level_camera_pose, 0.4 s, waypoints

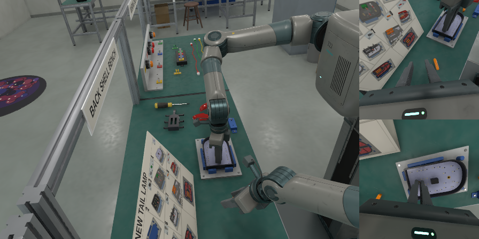R 88 811 779, 0 100 0, 31 0 95, 7. L 95 732 520, -39 81 45, 76 0 65, 40. Base. Camera 1705, -6 60 80, 100 10 0
R522703445500600500531500595007 L524683380461581545576500565040 B500500500

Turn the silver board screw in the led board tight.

R522703445499600500596500528000
